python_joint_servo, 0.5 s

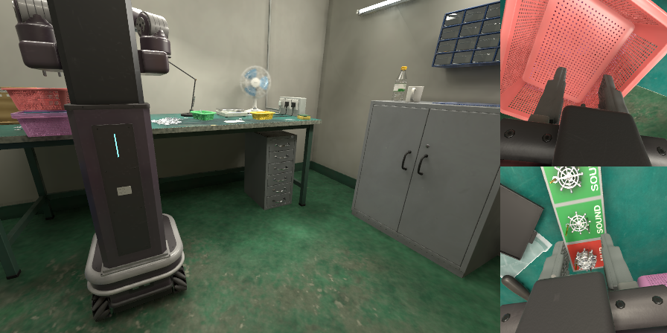R joints -28 71 8 66 1 36 117, 503 44 824, 0 1 -100, -100 1 0, 41. L joints 12 12 16 130 0 22 0, 326 246 1013, -1 0 -100, 20 -98 0, 42. Torso joints 775. Base. Camera -1108 -65 963, 84 -43 -32, -45 -89 2
right.servo_j([-0.480, 1.232, 0.143, 1.145, 0.014, 0.621, 2.047])
right.gripper.move(0.041)
left.servo_j([0.206, 0.212, 0.287, 2.263, -0.001, 0.390, -0.008])
left.gripper.move(0.042)
torso.move(0.775)
base.move(0.000, 0.000, 0.000)

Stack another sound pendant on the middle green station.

right.servo_j([-0.201, 1.012, 0.309, 1.454, 0.103, 0.378, 2.028])
left.servo_j([0.206, 0.212, 0.287, 2.263, -0.002, 0.390, -0.008])
